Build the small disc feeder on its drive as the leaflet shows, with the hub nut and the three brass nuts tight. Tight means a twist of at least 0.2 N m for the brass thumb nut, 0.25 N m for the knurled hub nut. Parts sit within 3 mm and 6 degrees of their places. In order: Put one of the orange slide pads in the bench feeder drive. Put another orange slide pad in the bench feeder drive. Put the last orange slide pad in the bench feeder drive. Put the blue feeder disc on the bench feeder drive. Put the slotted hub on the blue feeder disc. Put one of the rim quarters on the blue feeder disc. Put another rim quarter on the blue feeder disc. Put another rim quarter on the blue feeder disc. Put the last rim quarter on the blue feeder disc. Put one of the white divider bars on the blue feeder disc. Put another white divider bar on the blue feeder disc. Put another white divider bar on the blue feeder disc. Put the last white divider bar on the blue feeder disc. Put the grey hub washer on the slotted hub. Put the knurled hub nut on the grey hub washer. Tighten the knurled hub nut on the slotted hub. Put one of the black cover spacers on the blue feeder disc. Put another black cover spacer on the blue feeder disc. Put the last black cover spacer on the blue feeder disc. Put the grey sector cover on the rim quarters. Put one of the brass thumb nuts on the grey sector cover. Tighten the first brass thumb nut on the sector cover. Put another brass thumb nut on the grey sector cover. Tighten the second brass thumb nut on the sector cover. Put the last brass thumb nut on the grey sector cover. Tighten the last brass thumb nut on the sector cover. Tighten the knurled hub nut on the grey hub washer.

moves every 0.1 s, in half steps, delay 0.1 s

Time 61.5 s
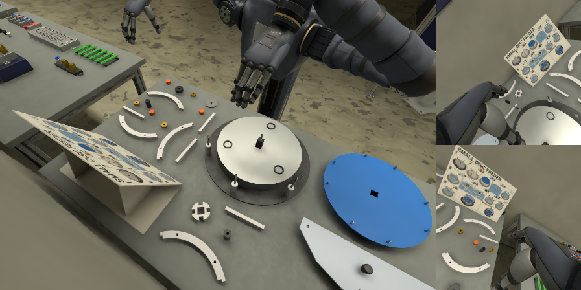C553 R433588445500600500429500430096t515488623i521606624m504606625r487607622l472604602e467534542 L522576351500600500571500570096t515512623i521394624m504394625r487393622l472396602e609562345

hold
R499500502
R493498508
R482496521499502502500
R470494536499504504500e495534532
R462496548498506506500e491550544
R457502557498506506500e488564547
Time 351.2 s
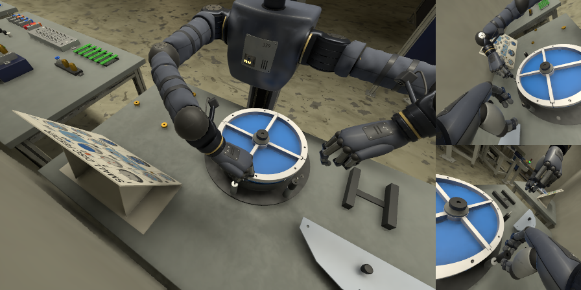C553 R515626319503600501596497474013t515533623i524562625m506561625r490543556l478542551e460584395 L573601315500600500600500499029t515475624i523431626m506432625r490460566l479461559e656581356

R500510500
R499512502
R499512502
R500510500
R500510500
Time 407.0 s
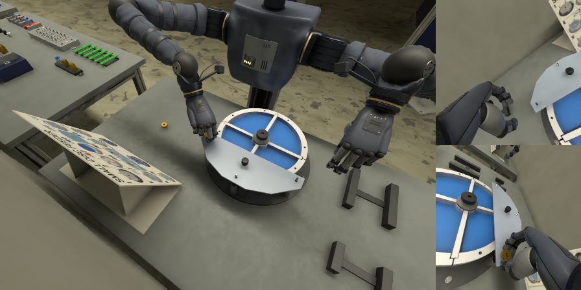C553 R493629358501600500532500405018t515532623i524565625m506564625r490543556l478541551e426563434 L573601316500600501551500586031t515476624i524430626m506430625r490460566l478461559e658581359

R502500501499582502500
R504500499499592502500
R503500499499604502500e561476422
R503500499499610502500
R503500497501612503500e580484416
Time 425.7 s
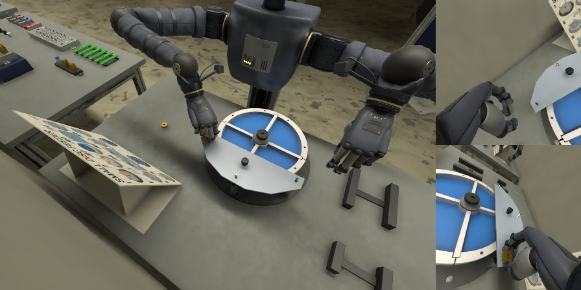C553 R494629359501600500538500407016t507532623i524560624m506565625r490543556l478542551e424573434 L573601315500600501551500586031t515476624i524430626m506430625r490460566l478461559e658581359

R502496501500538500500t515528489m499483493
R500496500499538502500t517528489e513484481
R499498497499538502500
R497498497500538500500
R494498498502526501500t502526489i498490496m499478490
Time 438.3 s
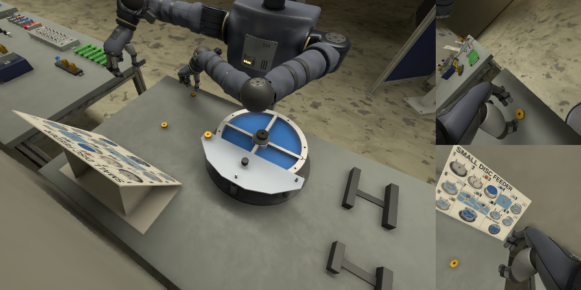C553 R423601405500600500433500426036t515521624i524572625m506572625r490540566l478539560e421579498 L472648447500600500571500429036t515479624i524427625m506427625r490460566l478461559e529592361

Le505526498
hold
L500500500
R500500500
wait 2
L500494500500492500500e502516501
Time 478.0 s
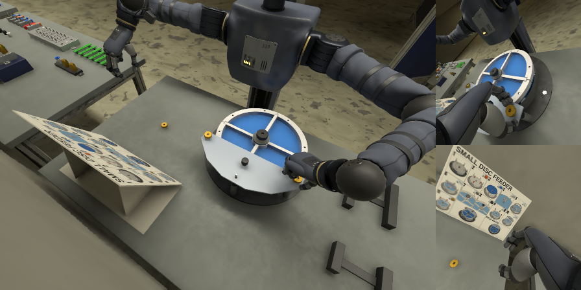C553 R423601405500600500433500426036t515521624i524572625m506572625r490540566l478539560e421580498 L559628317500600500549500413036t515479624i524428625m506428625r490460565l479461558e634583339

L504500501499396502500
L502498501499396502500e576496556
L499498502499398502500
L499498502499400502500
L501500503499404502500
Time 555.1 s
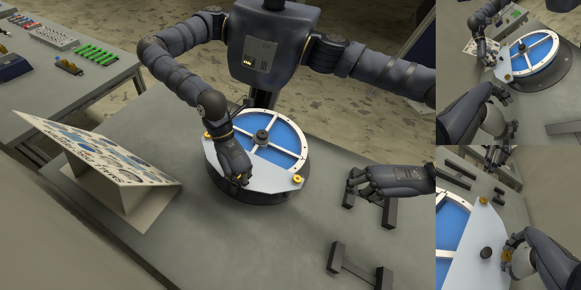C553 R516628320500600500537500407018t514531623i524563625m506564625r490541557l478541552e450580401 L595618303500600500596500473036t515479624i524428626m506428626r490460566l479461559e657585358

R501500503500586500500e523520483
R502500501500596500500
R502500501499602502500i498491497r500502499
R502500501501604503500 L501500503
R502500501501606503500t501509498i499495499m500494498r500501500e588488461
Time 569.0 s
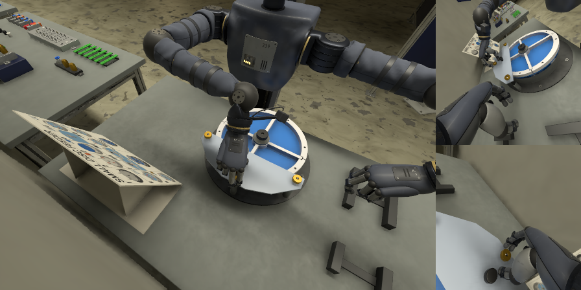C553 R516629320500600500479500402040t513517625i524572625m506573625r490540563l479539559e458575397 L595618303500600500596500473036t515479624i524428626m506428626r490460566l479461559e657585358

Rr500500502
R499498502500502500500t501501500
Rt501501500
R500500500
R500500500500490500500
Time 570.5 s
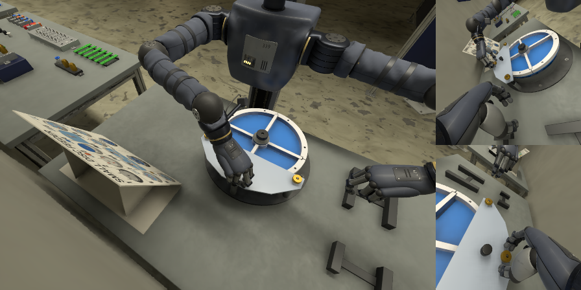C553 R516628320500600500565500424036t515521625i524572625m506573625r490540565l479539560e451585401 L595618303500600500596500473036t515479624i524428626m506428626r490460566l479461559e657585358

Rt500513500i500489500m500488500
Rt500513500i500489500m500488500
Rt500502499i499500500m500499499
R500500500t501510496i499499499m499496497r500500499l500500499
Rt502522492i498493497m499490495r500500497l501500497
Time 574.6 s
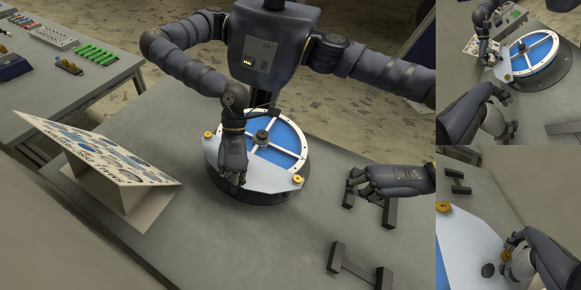C553 R516629320500600500500500400023t515528625i524567626m506567626r490540566l479539559e455575399 L595618303500600500596500473036t515479624i524428626m506428626r490460566l479461559e657585358

Rt500505499i499497499m500497499r500500499
Rt502516494i498494497m500494496r500500497l500501498
Rt503527489i498489495m499489493l501500497
Rt503528488i498486495m499487494r500500497l501500497
R500498500500502500500m500486494r500500497l501500497
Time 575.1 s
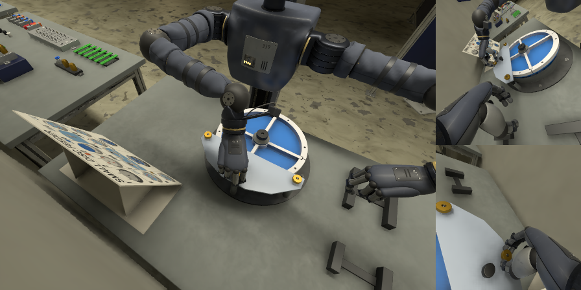C553 R516629320500600501500501400017t515532624i524564625m505565625r490540563l479539557e455575399 L595618303500600500596500473036t515479624i524428626m506428626r490460566l479461559e657585358

Rt503528488i497485495m500485494r500500497
Rr500500497l500500498
Rr500500497l500500498
Rt503524491i498488496m500487495l500500498
R498498499t502520493i499490497m500489496r500501498l500501498
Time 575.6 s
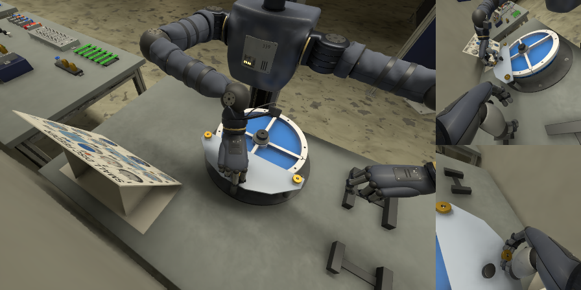C553 R516629320500600501500501400018t515532624i524564625m505565625r491540558l479540553e455575399 L595618303500600500596500473036t515479624i524428626m506428626r490460566l479461559e657585358

hold
Rr499501499l500501499
Rr499501499l500501499
hold
R500498500498506499500
R500498500498518499500t502522492i498489497r500501499l500501499
R500498500499530502500t502523491m500489495
R501498498499536502500t503524491i498488496m500488495r500502499e528482486
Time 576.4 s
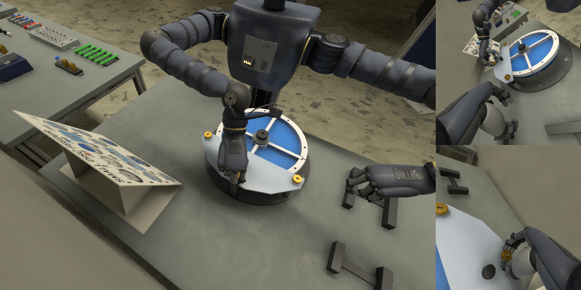C553 R516629320500600500487500401017t514531624i524563625m505564625r490542556l478542551e457575398 L595618303500600500596500473036t515479624i524428626m506428626r490460566l479461559e657585358

R501498498500538500500t503520493i498490497m500489496
R500498500500538500500t505523491i498490496m500488495
R501498498500538500500t507526490i497489496m500487494e529508485
R501498498500538500500t508529488i497487495m500485493e527524484
R500498500500532500500t510529488i497488496e524526485
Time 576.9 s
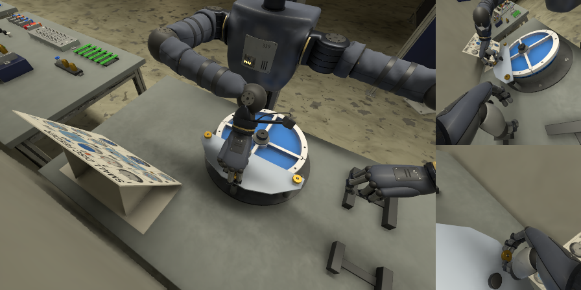C553 R516629319500600500457500410016t510532624i524562625m506565625r490543556l478542550e464575394 L595618303500600500596500473036t515479624i524428626m506428626r490460566l479461559e657585358

R500498500500518500500
Rt513529488m499484493 L499498502
hold
hold
Rt515529488
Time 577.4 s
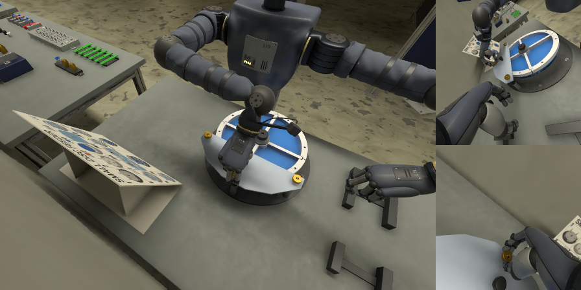C553 R516629319500600500448500415016t509532623i524561625m507565625r490543556l478542550e466577393 L595618303500600500596500473036t515479624i524428626m506428626r490460566l479461559e657585358

hold
R497496501502502501500
Rt515530487
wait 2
R497496501498518499500t515530487
R497498501500532500500
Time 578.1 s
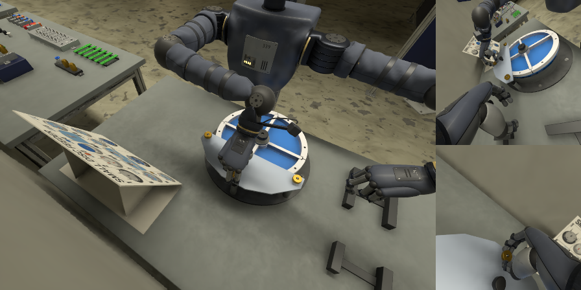C553 R516629319500600500444500417017t512532624i524562625m507565625r490543556l478542550e467577392 L595618303500600500596500473036t515479624i524428626m506428626r490460566l479461559e657585358

R500498500500538500500
R500498500500538500500
R497498501499524502500
Rt499521491i498489496m498481491
Rt491508497i499490496m499485494
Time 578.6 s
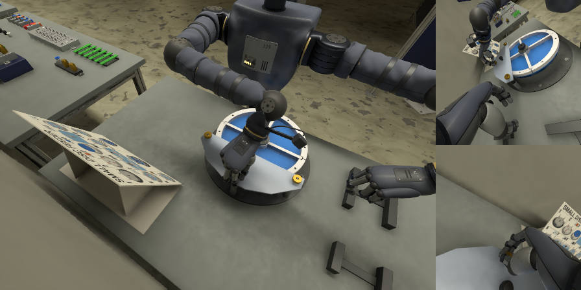C553 R516629318500600499426500433000t528552617i523557624m506561624r490543556l478542550e473577390 L595619302500600501596500473036t515479624i524428626m506428626r490460566l479461559e657585358

Rm500487495
R502496511502500501500t494506498i499491497m500488495
R502498513t494498501i499496498m500493496r500499502l500499501
R500498513503502499500t492482506i500506501m500504499r500499504l501497504
Rt490471507i501513501m500511500r500498508l501497509
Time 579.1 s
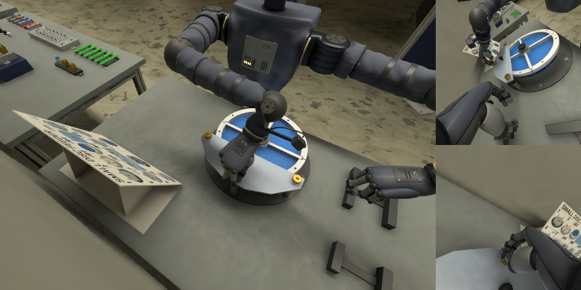C553 R516629318500600500425500433000t528552617i523559624m507561625r490543557l478541551e474577390 L595619302500600501596500473036t515479624i524428626m506428626r490460566l479461559e657585358

R502498513500500500500t486469507i501513501m500512501r500499505
Rt483464507i500508501m500508501
R502508513502492501500t482466504m500502500r500500502
R499504502502458501500t492487500
R498502499503422499500t500503500r500500502
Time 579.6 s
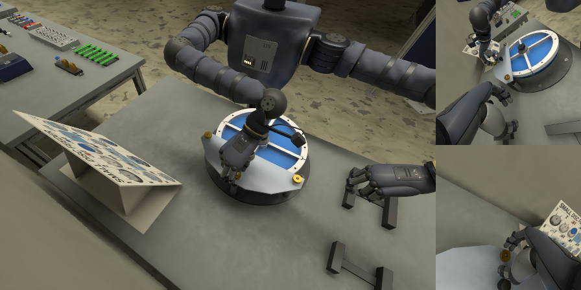C553 R516628319500600500433500426043t515515624i524572626m506573625r490541564l479539560e471577391 L595618303500600500596500473036t515479624i524428626m506428626r490460566l479461559e657585358

R498502506501404498500t499505500r500499501e418502535
R497500508499398497500t500505500r500499501
R499500504500398500500t501503500
R500502500500406500500t501502500
R501500498499442497500
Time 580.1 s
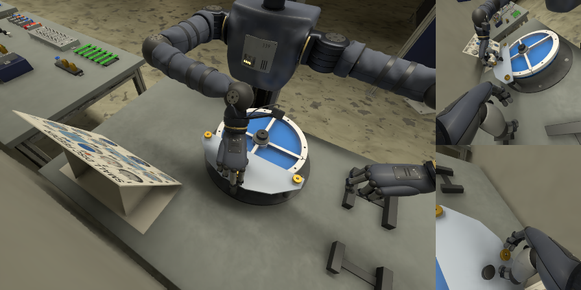C553 R515628320499600501516501401037t514521624i524572626m506573625r490540566l479539560e453581400 L595618303500600500596500473036t515479624i524428626m506428626r490460566l479461559e657585358

Rt501503500i500494499m500497500
R501498503498496499500t501511500i500486499m500489500
Rt500511500m500489500
Rt500511500i500501500m500490500
Rt500502499i499497499m500499499
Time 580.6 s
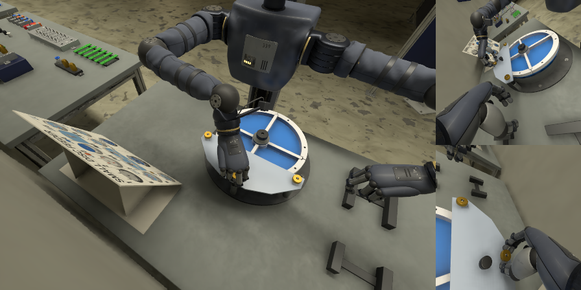C553 R515628320500600500525500403020t515529625i525564626m507564626r490540566l479539560e451582400 L595618303500600500596500473036t515479624i524428626m506428626r490460566l479461559e657585358

Rt502514495i498491497m499495497r500500498l500500498
Rt503524490i498485495m499489494r500500497l501500497
Rt503525489i497484494m499487493r500500497
R500500500t502526489i497481494m500485494r500500497l501501497
Rr500500497
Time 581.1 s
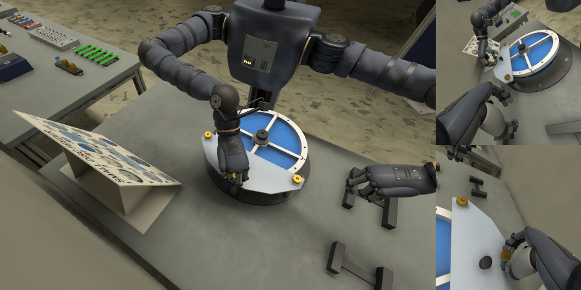C553 R515628320500600500525500403017t516532623i524564625m506563624r490540562l479539556e451582400 L595618303500600500596500473036t515479624i524428626m506428626r490460566l479461559e657585358

Ri497482494r500500497l500500498
Rt502527489i497483494r500500497l500500498
hold
R499500502500502500500m499487494r500501498l500501498
R499500502500516500500
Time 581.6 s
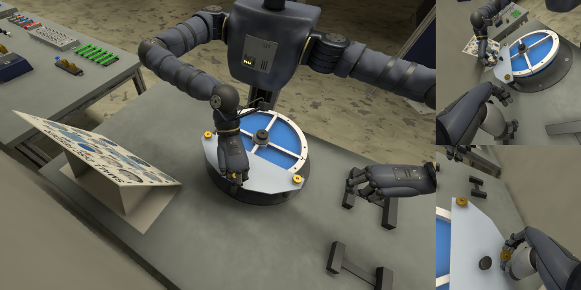C553 R515628320500600500522500403017t515531624i525563626m506563625r490541558l479540553e451582400 L595618303500600500596500473036t515479624i524428626m506428626r490460566l479461559e657585358

R499500502500530500500e511486493
R500500500500536500500r499501499l500501499
R500500500500536500500
R499500502502538501500
R497500501502538501500t508527489m499485493r500501499l500501499
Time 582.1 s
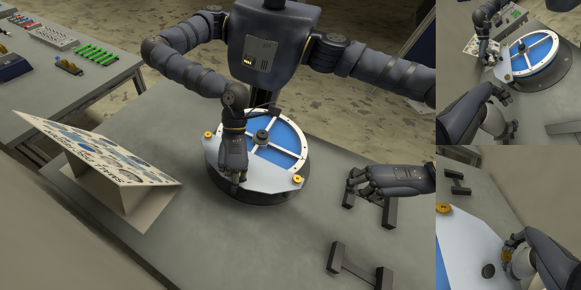C553 R516628320501600500493500400016t510532623i525561625m506565625r490542557l478541552e455580398 L595618303500600500596500473036t515479624i524428626m506428626r490460566l479461559e658584358

R497500501499538502500e526488486
R497498501500536500500t512527489r500501499
R496498501500522500500
hold
Rt515527489r500501500
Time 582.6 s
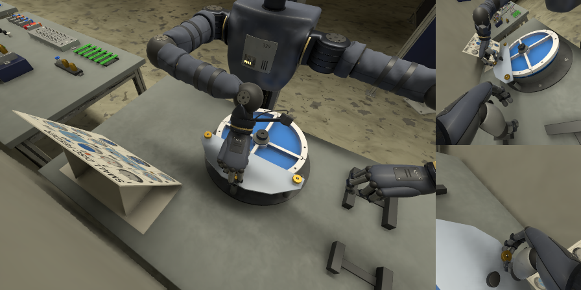C553 R516628320500600500470500405015t508533623i526561625m505564625r490543556l478542551e460578396 L595618303500600500596500473036t515479624i524428626m506428626r490460566l479461559e657585358

hold
R497498501502504501500
R497498501502518501500t516527489i495485494
R497498501500528500500
R497498501499522502500t518527489
hold
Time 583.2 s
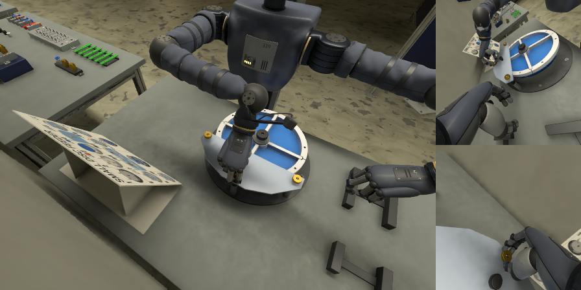C553 R516628320500600500458500409015t508532623i525561625m505564625r490543556l478542551e463578394 L595618303500600500596500473036t515479624i524428626m506428626r490460566l479461559e657585358

hold
Rt513521493i497488496m501488496
R495498502500504500500t505507499i499496499m500496499
Rt500499500i500501500m500501500
Rt500498500i499502500m499502500
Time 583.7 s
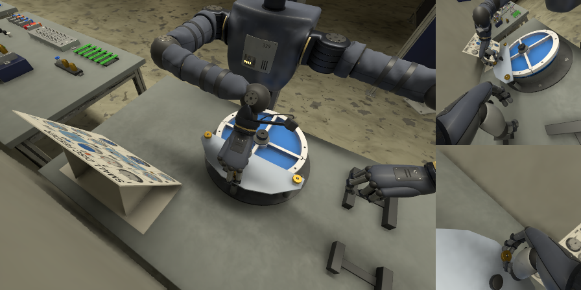C553 R516628320500600500456499410019t508531623i525563626m505565625r490543556l478542551e463578394 L595618303500600500596500473036t515479624i524428626m506428626r490460566l479461559e657585358

R497500501503502499500t500497500i499502500m500503500
Rt500496500i500503500m500504500
R502500501500502500500t503492501i500509500m501507500r500498503l500498503
Rt505493501i499508499m501504500r500499503l501497505
Rt505495501i499505499r500498506l500499503
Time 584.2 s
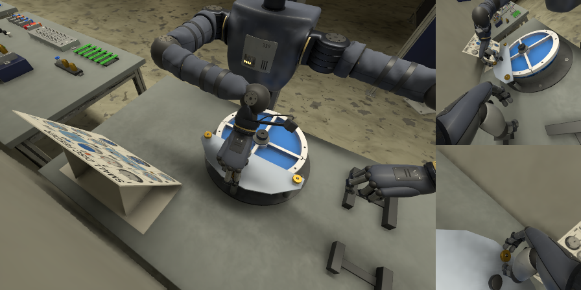C553 R516628320500600500455500411034t511523624i525572626m505572625r490542558l478540554e464578394 L595618303500600500596500473036t515479624i524428626m506428626r490460566l479461559e657585358

Rt504498500i499501500m501500500r500499504l501499505
Ri500499500
Rt501500500r500500502l501499504
Rr500500502
R500502500r500500502l500500501
Rr500500502
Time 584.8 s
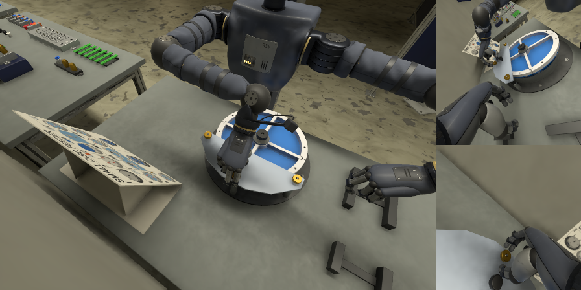C553 R516628320500600500455500411036t514521624i524572625m506572625r490541564l479539559e464578394 L595618303500600500596500473036t515479624i524428626m506428626r490460566l479461559e657585358

hold
hold
R501476503500496500500t501492500i500508500m500508500
R504454508500490500500e496470505
R512456521500480500500t500494500
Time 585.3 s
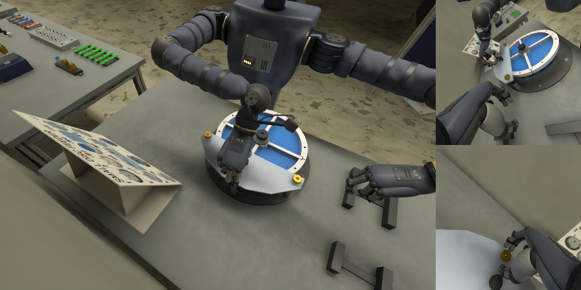C553 R516625320500600500457500410044t515518624i524576625m506576625r490541566l479539560e463575394 L595618303500600500596500473036t515479624i524428626m506428626r490460566l479461559e657585358

R520472533500470500500
R523486538500464500500
R522492540500462500500
R526498541501462498500 L500500500
R528500541501464498500
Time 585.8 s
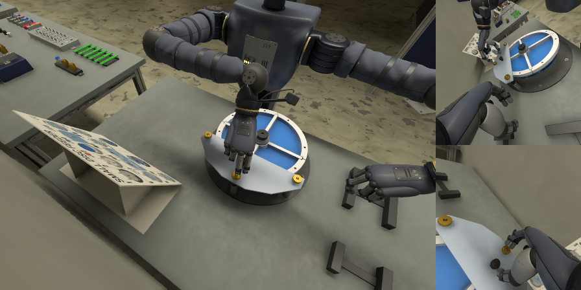C553 R521620329500600500485500401051t515514624i524580625m506580625r490541566l479539560e456574398 L595618303500600500596500473036t515479624i524428626m506428626r490460566l479461559e657585358

R526500541500464500500e478500514
R526500541500462500500
R525500543501462498500
R525500543501464498500
R524500540500464500500
